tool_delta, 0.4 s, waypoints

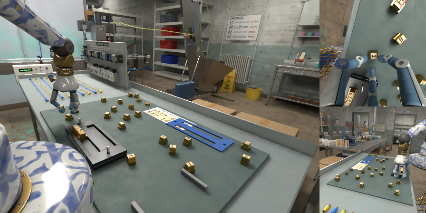R -372 282 670, -8 100 4, 83 4 56, 30, tips 0 -23 147, 19 11 146, -20 11 146. Base. Camera 346, 2 35 94, 100 -4 0

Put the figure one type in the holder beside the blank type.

R506499502500501499501t500501500i500500500m500500500 B500500500
